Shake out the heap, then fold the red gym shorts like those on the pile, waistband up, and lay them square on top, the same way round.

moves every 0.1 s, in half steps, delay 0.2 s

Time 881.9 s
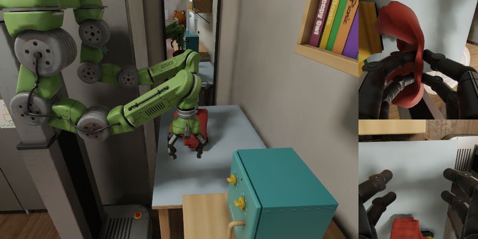C529 R504616402499600500400499497070t518457647i518543647m482543647r482457647e433581395 L514616483501592460503460408002t519511645i518493643m482491645r482508644e439575497

L497512526494500499500
L499512526494500499500
L499514528494500499500
L499516528494500499500
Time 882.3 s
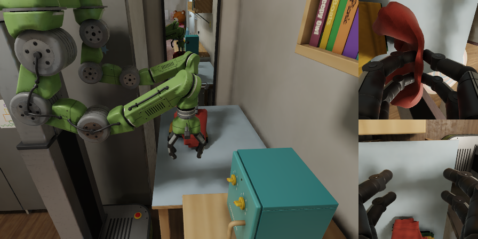C529 R504616402499600500400499497070t518457647i518543647m482543647r482457647e433581395 L514619488501590456503456410002t519511645i518493643m482491645r482508644e439575499

L499516528494500499500
L499516528494502499500
L499516528494502499500
L497516528
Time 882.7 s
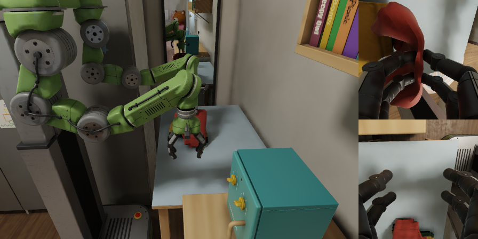C529 R504616402499600500400499497070t518457647i518543647m482543647r482457647e433581395 L515622493501588452503452412002t519511645i518493643m482491645r482508644e441576502

L497516528
L497516526
L497514526
L497514526
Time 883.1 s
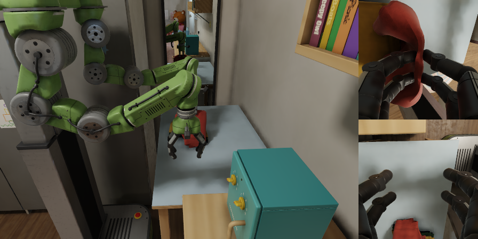C529 R504616402499600500400499497070t518457647i518543647m482543647r482457647e433581395 L514626499501587450503450413002t519511645i518493643m482491645r482508644e442577504

L497516526
L497516524
L497514524
L497514524
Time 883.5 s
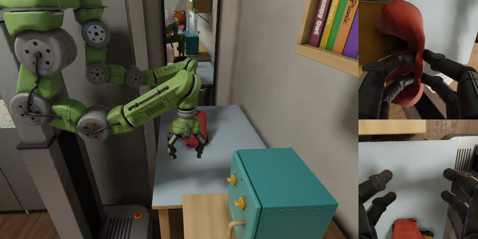C529 R504616402499600500400499497070t518457647i518543647m482543647r482457647e433581395 L514630505501587450503450413002t519511645i518493643m482491645r482508644e443577506

L497514522
L498512520
L498512520
L498512520
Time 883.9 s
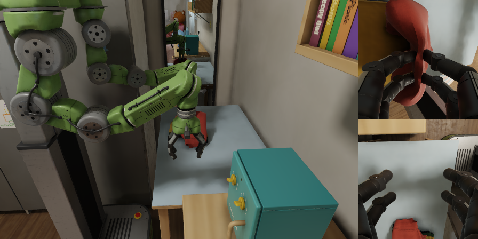C529 R504616402499600500400499497070t518457647i518543647m482543647r482457647e433581395 L514633509501587450503450413002t519511645i518493643m482491645r482508644e444577508

L498512520
L498510518
L498510518
L496510516
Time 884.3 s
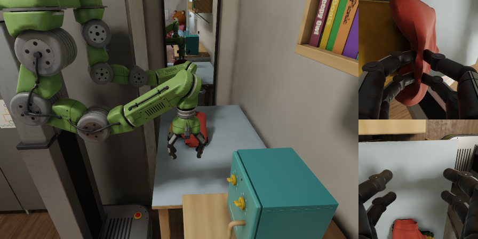C529 R504616402499600500400499497070t518457647i518543647m482543647r482457647e433581395 L514636514501587450503450413002t519511645i518493643m482491645r482508644e445578510

L496510514
L496508514
hold
hold
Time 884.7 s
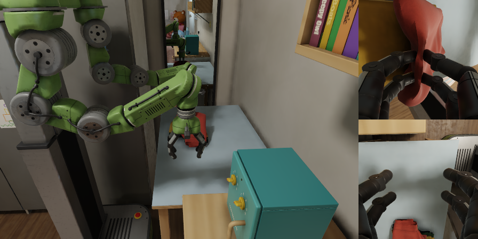C529 R504616402499600500400499497070t518457647i518543647m482543647r482457647e433581395 L514638517501587450502450413002t519511645i518493643m482491645r482508644e446578512

hold
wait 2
L498502504
L497508510
L496510514
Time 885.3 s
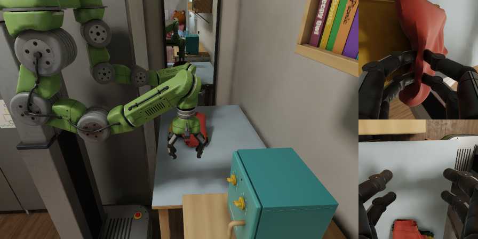C529 R504616402499600500400499497070t518457647i518543647m482543647r482457647e433581395 L514638518501587450503450413002t519511645i518493643m482491645r482508644e446578512

L496510516
L496510516
L496514516
L496514518500498498500
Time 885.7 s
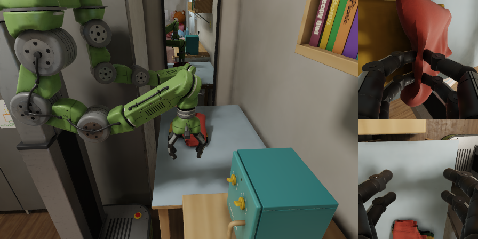C529 R504616402499600500400499497070t518457647i518543647m482543647r482457647e433581395 L514641521501587450503450413002t519511645i518493643m482491645r482508644e447578514

L498512518
L496514516
L496514518
L496516518
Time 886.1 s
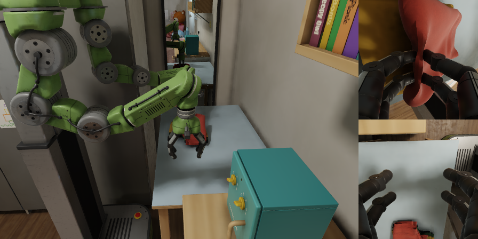C529 R504616402499600500400499497070t518457647i518543647m482543647r482457647e433581395 L513644524502587450503450413002t519511645i518493643m482491645r482508644e447579515

L498514516
L498514516
L498514514
L498514514
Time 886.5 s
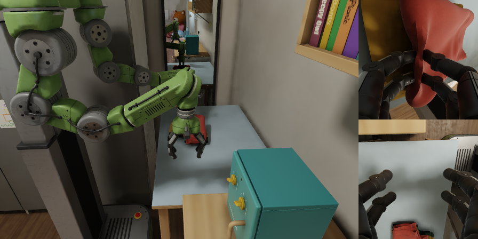C529 R504616402499600500400499497070t518457647i518543647m482543647r482457647e433581395 L513647528502587450503450413002t519511645i518493643m482491645r482508644e449579518

L499512512
L499512512
L499512512
L499512510502500498500
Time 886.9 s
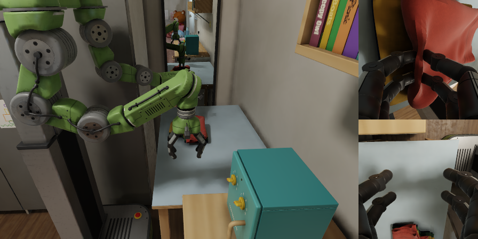C529 R504616402499600500400499497070t518457647i518543647m482543647r482457647e433581395 L513650531502587450503450414002t519511645i518493643m482491645r482508644e450579520

L499510508
L499510508
L499508508502502500500
L499508506
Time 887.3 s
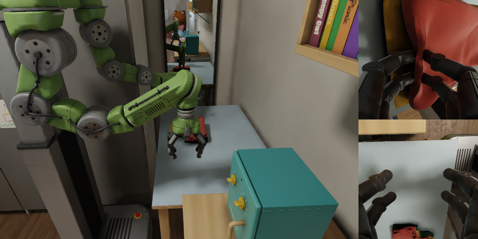C529 R504616402499600500400499497070t518457647i518543647m482543647r482457647e433581395 L513654533502587451503450413002t519511645i518493643m482491645r482508644e451580521

L499508506
hold
hold
hold
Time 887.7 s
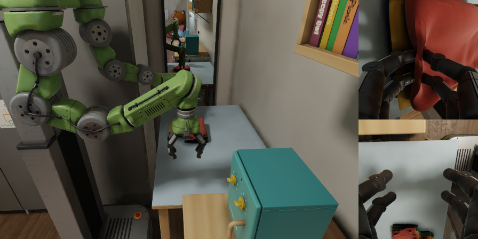C529 R504616402499600500400499497070t518457647i518543647m482543647r482457647e433581395 L514655534502587451502451413002t519511645i518492643m482491645r482509644e452579522

L498502502502500500500
L496502504
L495500505504500500500
L493500507
L493500505504500498500
L493500505
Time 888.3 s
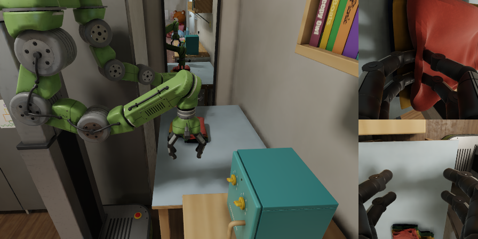C529 R504617402499600500400499497070t518457647i518543647m482543647r482457647e433581395 L513654535501588452503452412002t519511645i518492643m482491645r482508644e452579522

L493500505
L493500505502500500500
hold
hold
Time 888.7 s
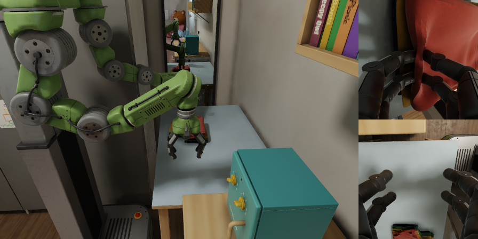C529 R504616402499600500400499497070t518457647i518543647m482543647r482457647e433581395 L513654536502588453503453412002t519511645i518492643m482491645r482508644e451579522

L498500500
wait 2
L498498504504502502500t499472483i500537474m500539471r500463474
L497496508t499482491i500524487m500526485r500476487
L497494508506502501500t499500499i500500499m500502498r500499499
L497494506506502501500t499506502i500491503m500493502r500508503
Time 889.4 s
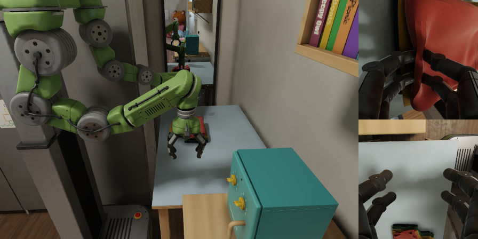C529 R504616402499600500400499497070t518457647i518543647m482543647r482457647e433581395 L512654537501589454503454411002t519511645i518492643m482491645r482508644e451579522

L498494504508502501500t499512502i500484503m500486501r500515503
L498494504508500499500t500508502i500488503m500490502r500511503
L498496502506500499500t500508501i500490501m500490501r500510501
L498496502506500501500t500502500i500498500m500498500r500503500
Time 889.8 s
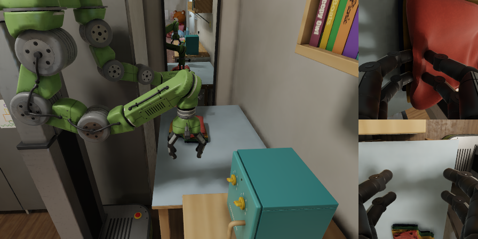C529 R504616403499600500400499497070t518457647i518543647m482543647r482457647e433581395 L512653538500591458502458409022t518520647i518482646m482482646r482518646e450579521

L498496504506500501500t500506500i500495500m500494500r500506500
L500496504508500499500t500501500i500499500m500499500r500501500
L500494504508500499500t500506500i500494500m500494500r500506500
L498494504506500501500t500501500i500498500m500498500r500501500
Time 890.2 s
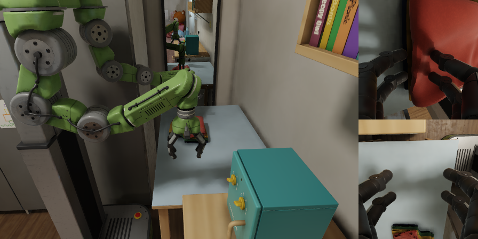C529 R504616402499600500400499497070t518457647i518543647m482543647r482457647e433581395 L512653539500593462503462407034t518525647i518475647m482475647r482525647e449579520

L498496504506500501500t500506500i500494500m500494500r500506500
L498496504506500501500
hold
hold
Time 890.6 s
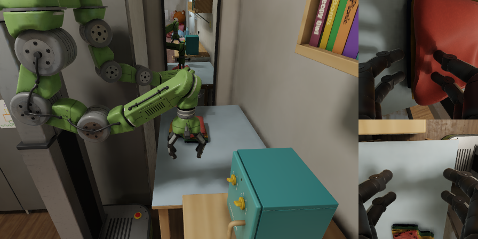C529 R504616402499600500400499497070t518457647i518543647m482543647r482457647e433581395 L512652541500594467502467406043t518530647i518471647m482471647r482529647e449579519

hold
hold
L500490498502500498500
L500482496504500498500
L498476496504500498500
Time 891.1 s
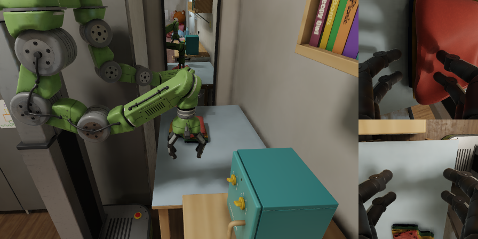C529 R504616402499600500400499497070t518457647i518543647m482543647r482457647e433581395 L512652541500595468502468405047t518532647i518469647m482468647r482532647e449579518

L498476498504500500500t500502500i500498500m500498500r500502500
L500474498506500501500
L500474496506500501500
L500472496506500499500t500503500i500496500m500496500r500503500
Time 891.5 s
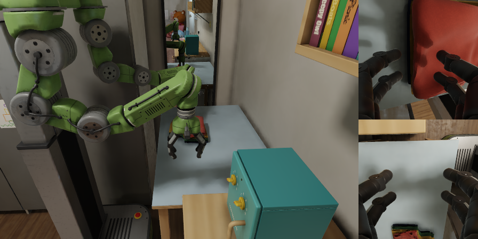C529 R504616402499600500400499497070t518457647i518543647m482543647r482457647e433581395 L513647541501596471503471404050t518533647i518467647m482467647r482533647e448578517

L500470496506500501500t500502500i500498500m500498500
L502468496506500501500t500505500i500495500m500495500r500505500
L501468494506500501500t500502500i500498500m500498500r500502500
L503466492506500501500t500505500i500494500m500494500r500506500
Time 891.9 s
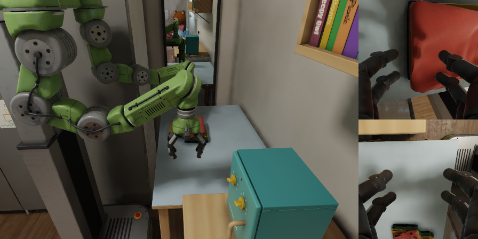C529 R504616402499600500400499497070t518457647i518543647m482543647r482457647e433581395 L513641540501597476503476403056t518536647i518465647m482464647r482536647e447577515

L505464491506500501500t500502500i500497500m500498500r500502500
L506464487506500501500t500506500i500494500m500494500r500506500
L506466485508500501500t500502500i500498500m500498500r500502500
L510464481508500501500t500506500i500494500m500493500r500506500
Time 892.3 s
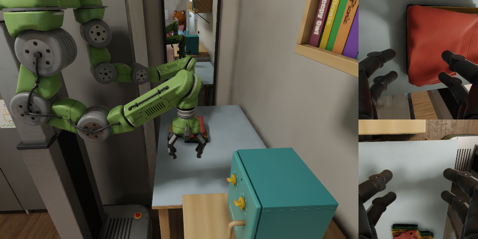C529 R504616402499600500400499497070t518457647i518543647m482543647r482457647e433581395 L514634539501598480503480402065t518541647i518460647m482460647r482540647e447575513

L513464477506498501500t500502500i500497500m500497500r500503500
L511466475506498501500t500506499i500493499m500493499r500507499
L513466473506498501500t500503499i500497499m500497499r500503499
L513466471506500501500t500506500i500494500m500494500r500506500
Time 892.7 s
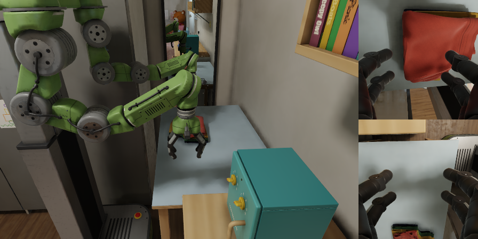C529 R504616402499600500400499497070t518457647i518543647m482543647r482457647e433581395 L517628535500599485504485401075t518546647i518455647m482455647r482545647e447573510

L516466470506500501500t500502500i500498500m500498500r500502500
L514466467506498501500t500505500i500494500m500494500r500506500
L516468468504498498500t500501500i500498500m500498500r500502500
L516470470504498498500t500506500i500494500m500494500r500506500
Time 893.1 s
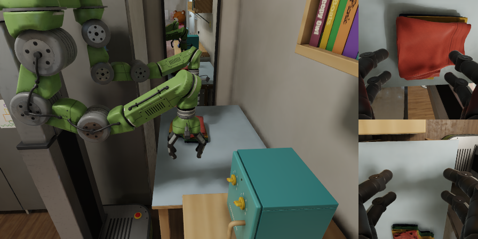C529 R504616402499600500400499497070t518457647i518543647m482543647r482457647e433581395 L520621529500599490505490401085t518551647i518450647m482450647r482550647e449570507

L516472470504500500500t500501500i500499500m500499500r500501500
L514474469504500500500t500505500i500494500m500495500r500506500
L513476471504498500500i500496500r500504500
L511478475504498500500
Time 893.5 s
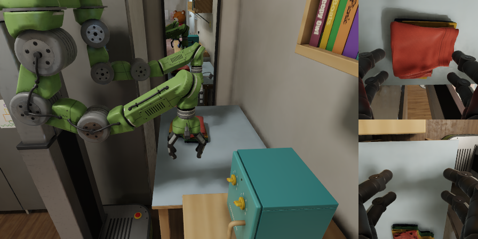C529 R504616402499600500400499497070t518457647i518543647m482543647r482457647e433581395 L524615523500600493505493400093t518555647i518446647m482446647r482554647e451567505

L511480475
L506488485502500500500
hold
hold
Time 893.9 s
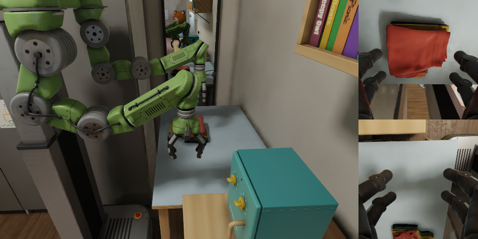C529 R504616402499600500400499497070t518457647i518543647m482543647r482457647e433581395 L526612518500600495506495400099t518558647i518443647m482443647r482558647e453565503

hold
hold
L498498500
hold
